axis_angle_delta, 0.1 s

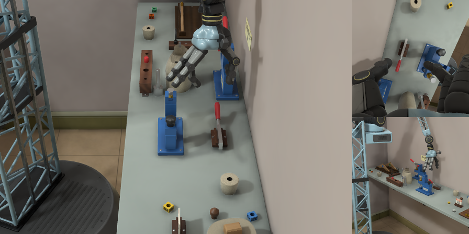R 632 104 224, 12 -23 -96, -78 -62 5, 82, tips 0 -60 176, 30 124 157, 0 45 175, -30 125 157. Base. Camera 1033 -1218 1136, -29 74 -61, 93 37 1

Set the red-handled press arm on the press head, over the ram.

position: 3.0 -0.1 -1.0; rotation: -0.06 -0.17 -0.98 2.7; gripper: 6.4; thumb: 0.0 0.9 0.0; index: 0.0 -0.1 0.1; middle: 0.0 -1.0 -1.4; ring: 0.0 0.0 0.0
base: 0.0 0.0 0.0
